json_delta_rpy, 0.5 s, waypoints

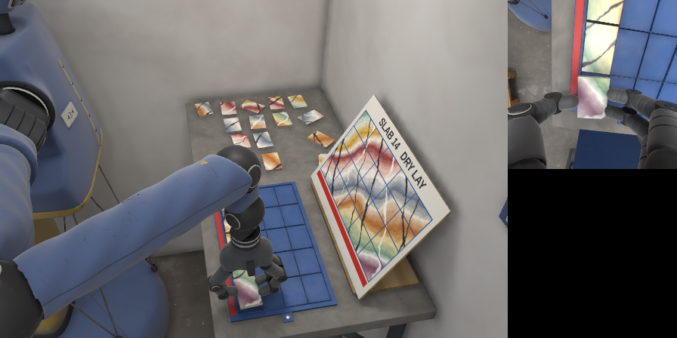R 574 -501 878, 0 1 -100, 99 15 0, 41, tips 0 -33 159, 15 31 160, -15 31 160. Base. Camera 539 -1137 1810, 6 74 -66, 100 -10 -1

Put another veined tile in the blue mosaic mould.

{"arm": {"position": {"x": -0.3, "y": 0.1, "z": -5.7}, "rotation": {"roll": -0.1, "pitch": 0.0, "yaw": -4.2}, "grip": 0.17, "thumb": {"thumb_x": 0.0, "thumb_y": 8.6, "thumb_z": -3.7}, "index": {"index_x": 0.0, "index_y": -5.4, "index_z": -2.3}, "middle": {"middle_x": 0.0, "middle_y": -6.3, "middle_z": -2.5}}}
